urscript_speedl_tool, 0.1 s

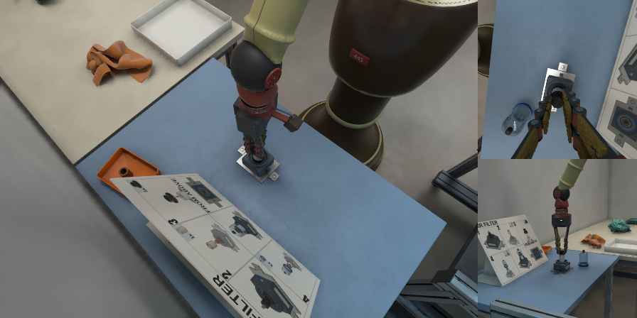R 9 607 319, 1 100 0, -48 1 -88, 20. Base. Camera 717, -6 90 42, 100 6 0

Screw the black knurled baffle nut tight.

speedl(in_tool([0.000, 0.000, 0.000, 0.02, -0.01, 0.32]), a=5)
rq_move(255)
set_base([0.000, 0.000, 0.00])
